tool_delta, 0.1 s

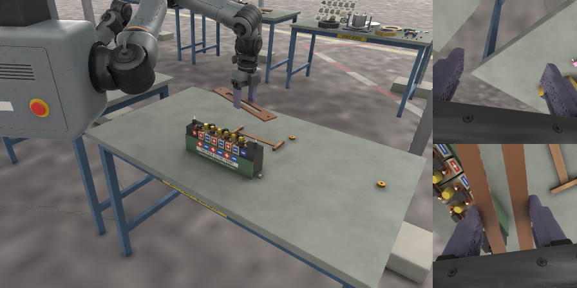R 102 452 1029, -2 100 2, 82 1 57, 55. L -383 392 1447, 2 93 36, -100 0 5, 94. Base. Camera 660, 0 52 85, 100 -1 0

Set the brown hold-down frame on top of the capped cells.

R490447507500498482490 L500500500 B500500500
